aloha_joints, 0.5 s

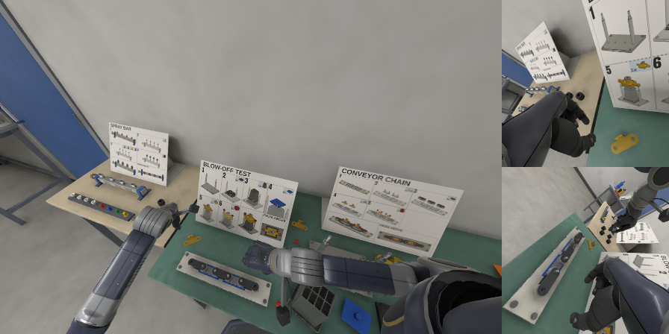R joints 67 51 -129 128 17 -55 12, 303 -53 121, 21 -9 -97, 41 91 0, 38, tips 15 10 125, 15 83 126, 6 43 74, -10 40 66, -21 39 59. L joints 67 30 -83 108 7 -81 41, 479 238 130, 0 0 -100, -96 -28 0, 8, tips 15 -30 124, 16 -63 125, 7 -43 74, -10 -40 66, -22 -39 60. Torso joints 718. Base. Camera 115 -8 735, 73 -8 -67, -11 -99 0
[1.165, 0.524, -1.456, 1.878, 0.119, -1.408, 0.718, 0.08, 0.015, -0.030, 0.124, 0.016, -0.063, 0.125, 0.007, -0.043, 0.074, -0.010, -0.040, 0.066, -0.022, -0.039, 0.060, 1.166, 0.892, -2.252, 2.234, 0.298, -0.968, 0.205, 0.39, 0.015, 0.010, 0.125, 0.015, 0.083, 0.126, 0.006, 0.043, 0.074, -0.010, 0.040, 0.066, -0.021, 0.039, 0.059, 0.718, 0.000, 0.000, 0.000]

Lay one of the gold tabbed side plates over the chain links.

[1.360, 0.392, -1.695, 1.754, -0.018, -1.181, 0.714, 0.08, 0.015, -0.031, 0.124, 0.016, -0.063, 0.125, 0.007, -0.043, 0.074, -0.010, -0.040, 0.065, -0.021, -0.039, 0.060, 1.190, 1.281, -1.962, 2.066, 1.116, -0.741, -0.116, 0.25, 0.015, 0.019, 0.125, 0.015, 0.071, 0.126, 0.006, 0.043, 0.075, -0.010, 0.040, 0.066, -0.021, 0.039, 0.060, 0.719, 0.000, 0.000, 0.000]
